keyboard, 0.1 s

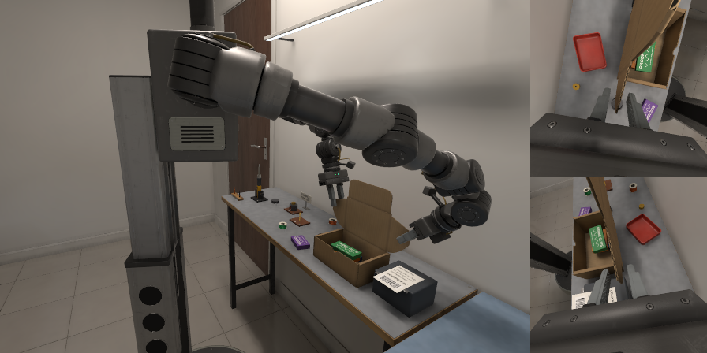R 417 387 742, -34 72 61, 88 0 48, 31. L 278 372 996, 16 94 -30, -88 0 -48, 30. Base. Camera 543, 0 26 97, 100 -1 0

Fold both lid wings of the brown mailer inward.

R> f1 w1 x31 L> f1 x30
